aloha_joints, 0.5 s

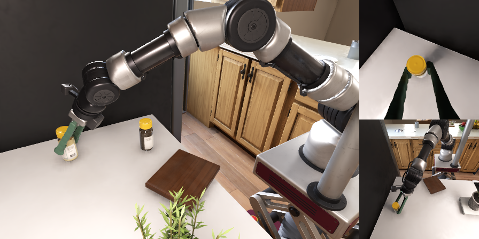R joints -63 52 4 66 -34 32 48, 435 690 53, 44 37 -82, 64 -77 0, 42. Torso joints 173. Camera -172 694 467, 72 -46 -52, -52 -85 4
[-1.098, 0.915, 0.062, 1.160, -0.586, 0.562, 0.842, 0.44, 0.173]

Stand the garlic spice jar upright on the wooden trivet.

[-1.025, 0.862, 0.212, 1.199, -0.742, 0.625, 0.929, 0.33, 0.173]
